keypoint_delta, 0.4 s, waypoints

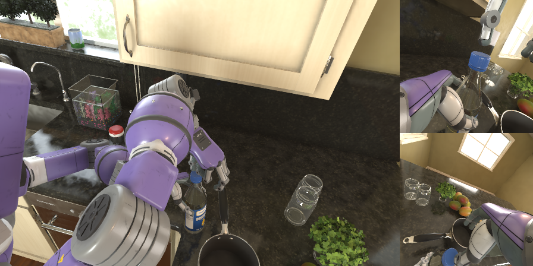R 56 452 405, 4 100 5, 77 0 -63, 65, tips 15 7 125, 24 87 125, 6 86 126, -10 40 66. L 42 598 425, 66 65 -37, -49 0 -87, 56, tips 16 -13 124, 20 -82 125, 4 -85 125, -13 -82 122. Camera 726, 5 62 78, 100 -9 0

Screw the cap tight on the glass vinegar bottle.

R545517470525488540532488566t499500500i500500500m500500500r500500500 L498489586520499524496498503t503467493i500519497m501509499r501504499
